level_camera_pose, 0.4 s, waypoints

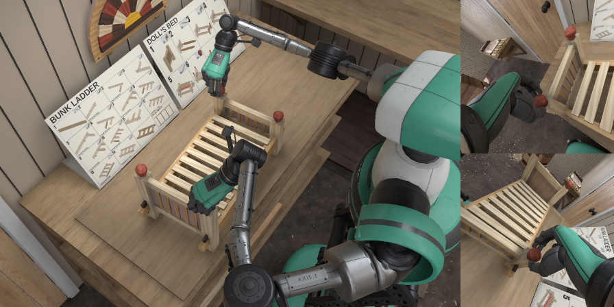R -39 1109 1045, 0 100 0, -45 0 -89, 30, tips 15 22 124, 23 66 125, 6 66 125, -10 40 66, -21 39 59. L -64 1042 573, -1 100 -1, 94 1 34, 30, tips 15 -22 124, 24 -67 125, 7 -67 125, -10 -40 66, -21 -39 59. Base. Camera 1320, 0 82 58, 100 0 0
R490777511500600500455500411030t500500500i500500500m500500500r500500500l500500500 L484761393499600499594501534030t500500500i500500500m500500500r500500500l500500500 B500500500

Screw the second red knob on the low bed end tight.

R490777511500600500449500414012t501518496i499493498m500493497r500500498l500500498 L484761393499600499596501528022t501491499i500504500m500504499r500500499l500500499
